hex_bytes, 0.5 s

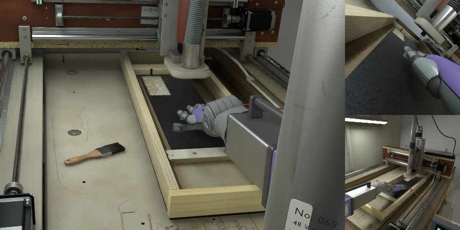R 96 526 1012, -3 94 34, -10 -34 94, 27, tips 55 104 74, 27 141 91, 4 151 95, -17 141 93, -39 121 81. Camera 512, 3 41 91, 100 -7 0

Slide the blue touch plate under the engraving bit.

885B4091D800800800B82800800800800800800800800800800800800800800800
